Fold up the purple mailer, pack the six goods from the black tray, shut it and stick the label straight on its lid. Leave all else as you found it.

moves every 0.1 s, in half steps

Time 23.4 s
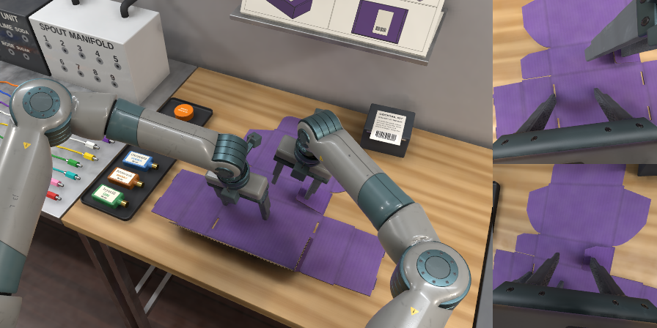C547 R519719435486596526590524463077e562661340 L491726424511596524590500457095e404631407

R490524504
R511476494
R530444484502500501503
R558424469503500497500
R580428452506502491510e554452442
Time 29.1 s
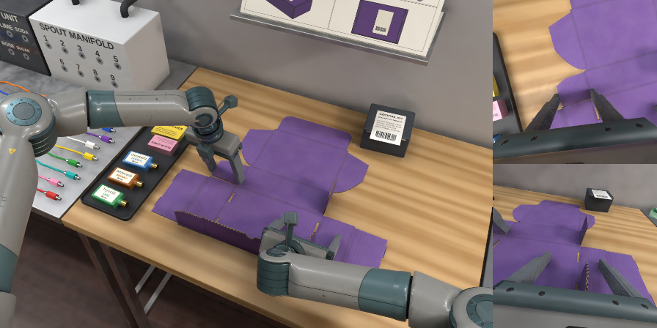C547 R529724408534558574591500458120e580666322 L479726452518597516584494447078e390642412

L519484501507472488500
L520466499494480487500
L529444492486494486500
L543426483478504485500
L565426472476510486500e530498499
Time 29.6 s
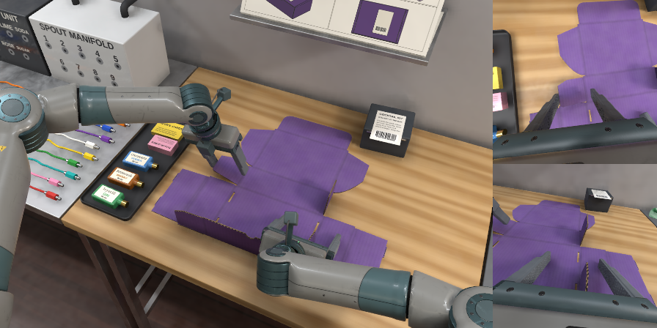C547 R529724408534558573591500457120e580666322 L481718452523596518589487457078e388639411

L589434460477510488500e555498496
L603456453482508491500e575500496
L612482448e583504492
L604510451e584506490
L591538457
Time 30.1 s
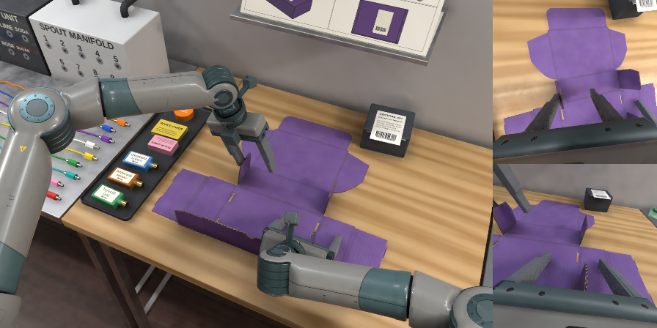C547 R529724407535558573590500457120e580666322 L500710444529596506586477455077e402639410

L574560467
L555574475
L536564484
L521544491
L502502501
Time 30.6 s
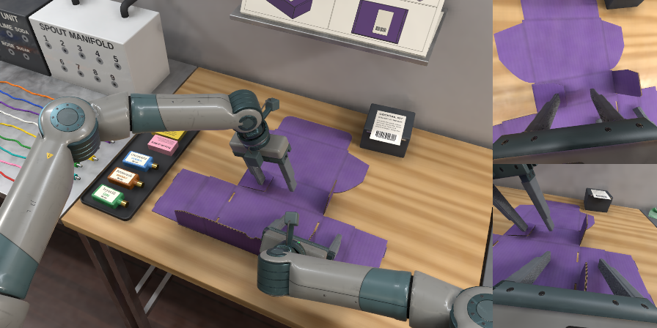C547 R529724407535558573590500457120e580666322 L511722439529596506586477455077e411644410

L484460509
L460436519499500502491e468468498
L435428532500500506500e458460496
L416450542500498515491e467464495
L407480549502496527500
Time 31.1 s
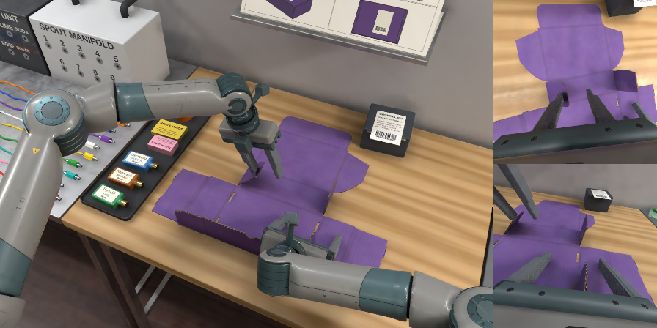C547 R529724407534558573590500457120e580666322 L504713442527596506587478455058e406639410

L416506554503496536491
L439524555504496538500
L464526546503496531491
L484520528
L493510512503498510491
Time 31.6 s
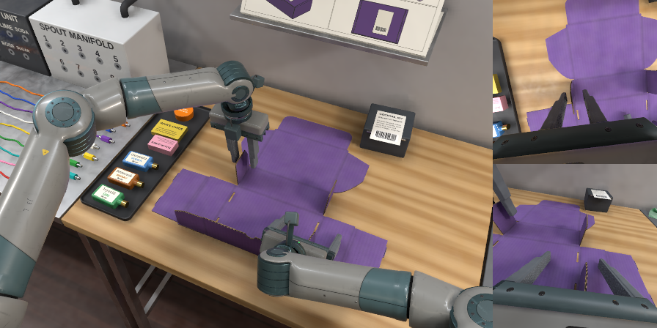C547 R529724407534558573590500457120e580666322 L491714452506599508590497457040e412639409

L499504504
L499500502501500503491
hold
L502502501500500500491
hold
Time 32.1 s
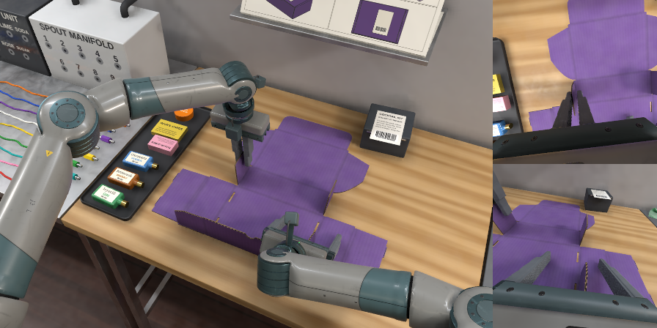C547 R529724407534558573590500457120e580666322 L490715453503600509591500458013e413639408

L502502501500500500494
hold
L500500500500500500497
hold
hold
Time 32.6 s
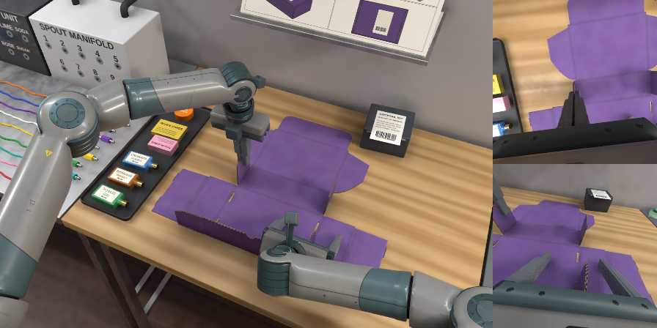C547 R529724407534558574591500457120e580666322 L490715453504600509591500458002e412639408

hold
L498496495516500493500
L493490486532500485500
L489486478546500477500e410436494
L486486475549500474500e413432486
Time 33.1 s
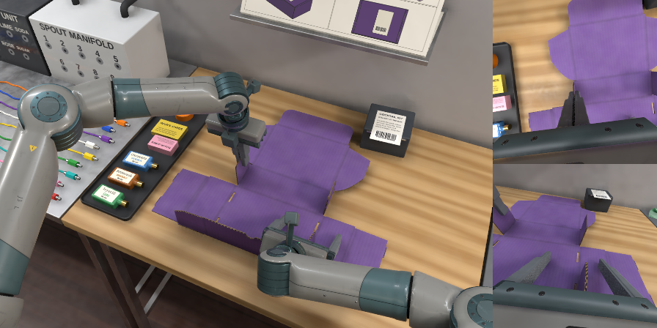C547 R529724407534558574590500457120e580666322 L489713451510597524591501458002e404634408

L485488472548500476500e431440483
L486490471548500478500e447452483
L485494468548500478500e458466487
L485496468546500477500e468484494
L483500467546500477500e480504503
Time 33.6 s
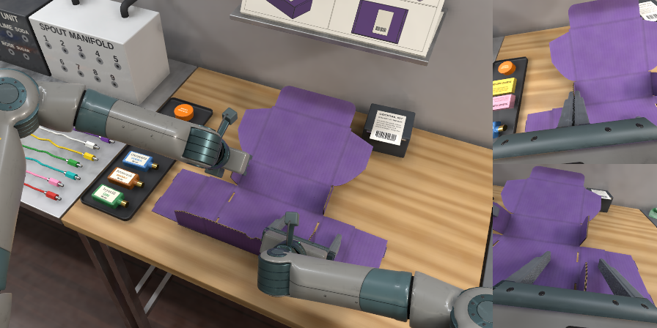C547 R529724407534558574591500458120e580666322 L487711446526578557591500458002e392624405

L484504465543500479500
L481510460535500484500e489544522
L481516456524500488500e490556526
L480524453e491552522
L480532453e496538516
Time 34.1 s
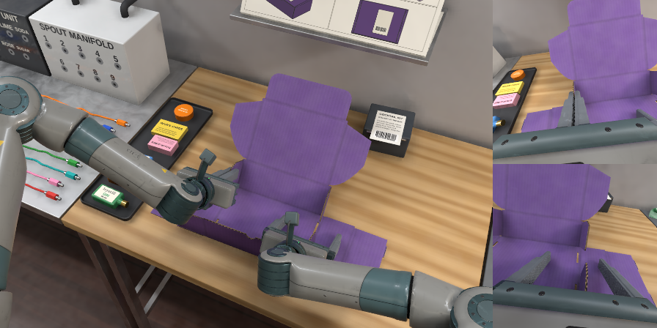C547 R529724408534558574591500458120e580666322 L483711439535555576591500458003e389632409

L481540456e501524509
L484546459e505522509
L484552464e510528508
L487554469e510526508
L491544479
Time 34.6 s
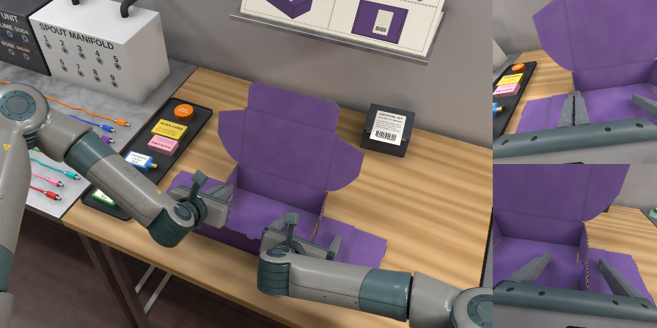C547 R529724407534558574591500458120e580666322 L480717432535554576591500458003e390636410

L496532488
hold
hold
hold
hold
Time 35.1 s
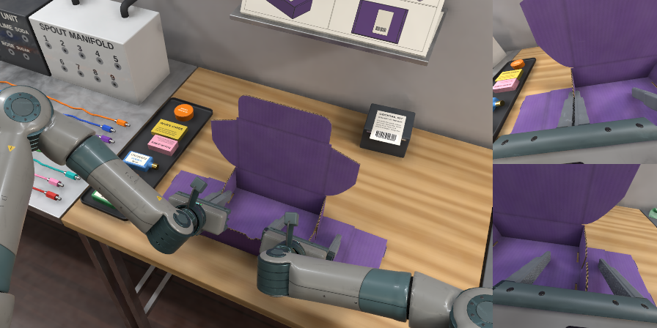C547 R529724407534558574591500458120e580666322 L479719430535555576591500458002e391638411

R501520496
R504502495490500503460
R511500494492500503460
R519498495495498502460 L502512501
R517498494497498501460
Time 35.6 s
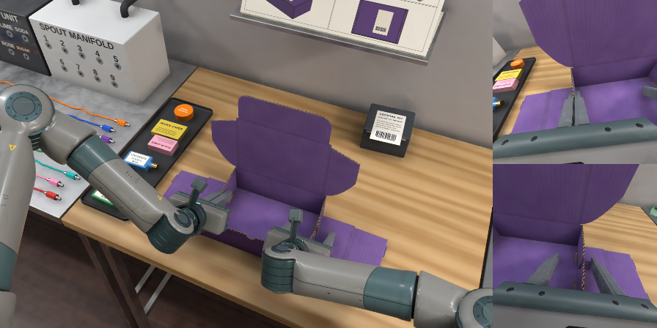C547 R531724407533561572591500458064e581665321 L479719430535555576591500458002e391637411

R510500496497498501460
R503500497498500499466
hold
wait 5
R500500500
R505500504502498501500
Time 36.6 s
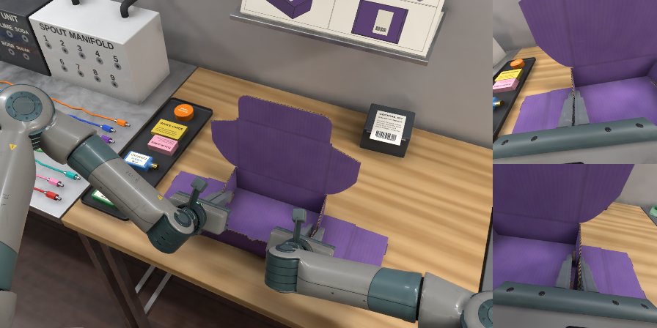C547 R532724406533562571591500458015e582664319 L479719430535555576591500458002e391637411

R507500509
R510502508e505496493
Re501496498
hold
R502500501
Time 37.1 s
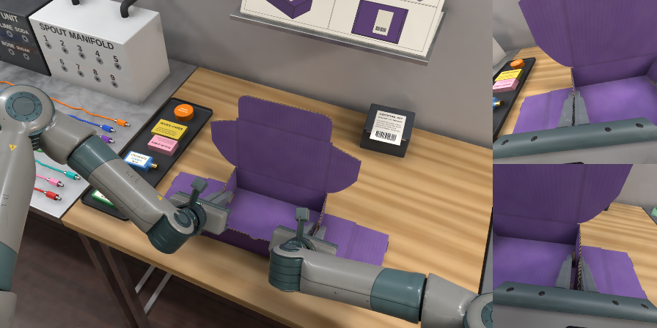C547 R532724408532562572591500459015e583663318 L479719430535555576591500458002e391637411

hold
hold
R500500500501500498485
L502510501492502503500
hold
R501502503
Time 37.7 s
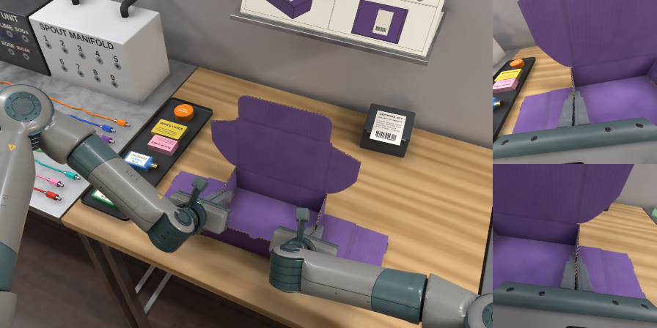C547 R532724407531561572592500460003e583663318 L479719431535556575591500458002e391637410

R501516503
R502530501500502500500
R502534501
R502534501
hold
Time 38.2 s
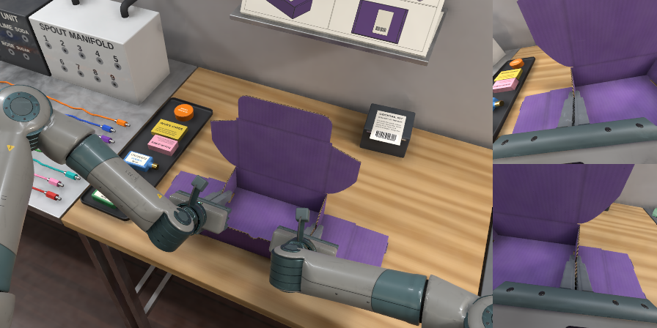C547 R532724408531562572592500460003e583664318 L479719431535556575591500458002e391637411

hold
L502502501500500500500
hold
hold
hold
L500500500
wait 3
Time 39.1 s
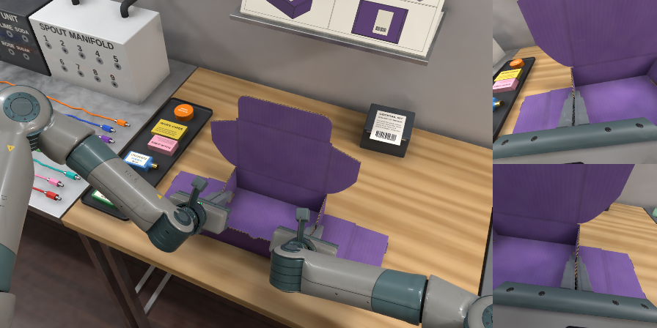C547 R532724408531562572592500460003e583664318 L479719431535556575591500458002e391637411

L502500501500500500514
hold
hold
L498484495487498506500e482492497
L493454480474496511500e466466488
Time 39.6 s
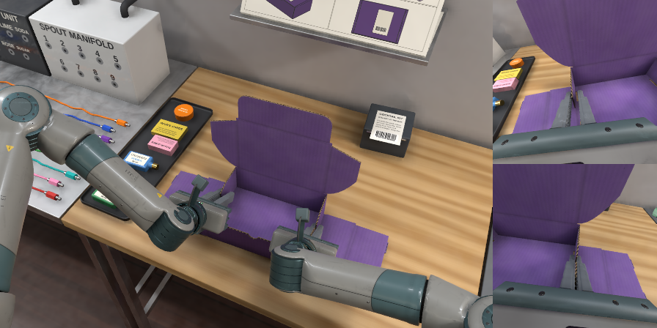C547 R532724408531561572592500460003e583664318 L479719430534559574591500458016e390637411

L480428464462496515497e444440478
L463416448452500513500e416428468
L438424439443508507495e377440463
L414440431435514500500
L397460429431520494494
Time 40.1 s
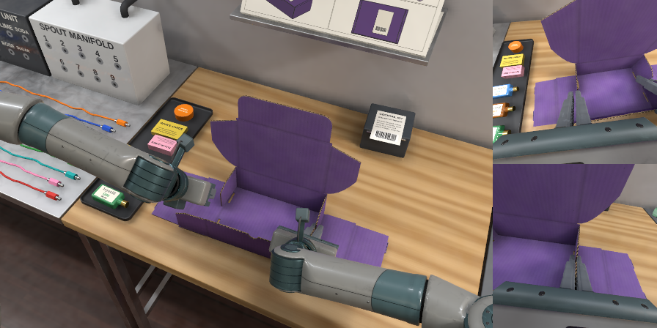C547 R532724408531561573592500460003e583664318 L468704419531582548590491457000e372626405

L392478426429522489500
L402500428429522484500
L421532434428518480500
L446566446429514478500
L473594461432510477500
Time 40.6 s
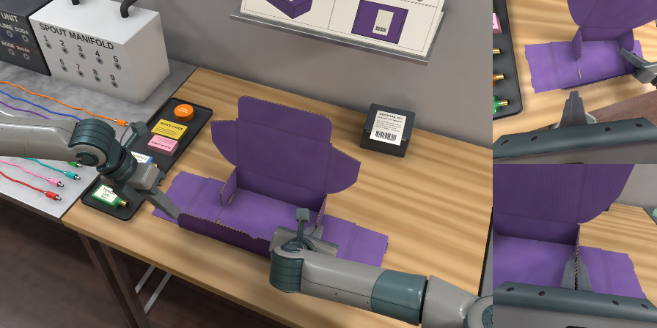C547 R532724408531561573592500460003e583664318 L452708406546589500581459458000e339641399

L500600489441508481500e475600514
L528586526457504485500e517574526
L553558560473502491500e556542538
L574530579
L591508573
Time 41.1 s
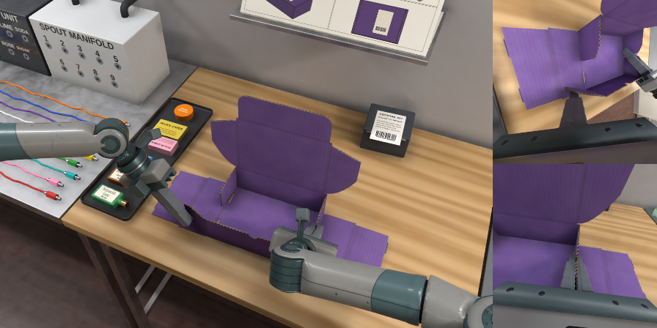C547 R532724408531561573592500460003e583664318 L459722413552582477575443468000e341655404

L607498550
L613498513e604490535
L611500471e597480526
L594502439e579474517
L567504419
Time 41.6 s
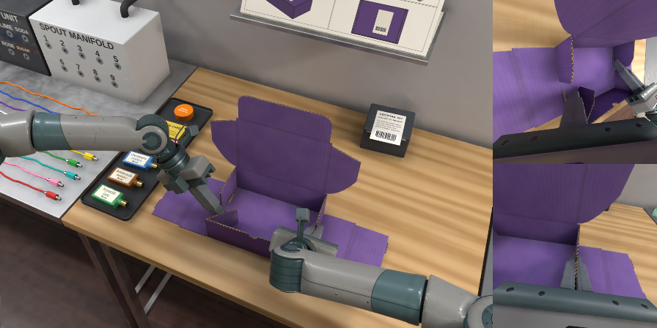C547 R532724408531561573592500460003e583664318 L480722412552582477576443468000e361653411

L539506425
L518504449
L500502494
L482498549
L456496582
